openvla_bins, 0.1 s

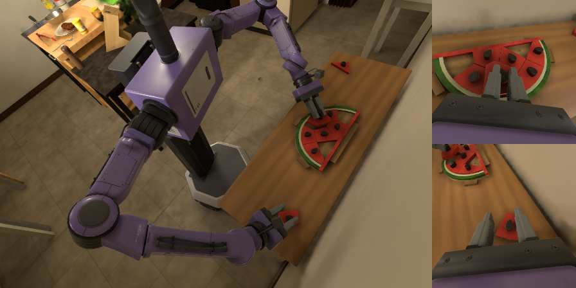R 219 217 649, 78 -20 59, 56 65 -52, 40. L 394 -115 809, 45 89 2, -89 45 -4, 17. Base. Camera 773, -21 -50 -84

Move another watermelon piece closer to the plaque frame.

128 128 128 128 128 128 108 128 128 128 128 128 128 0 128 128 128
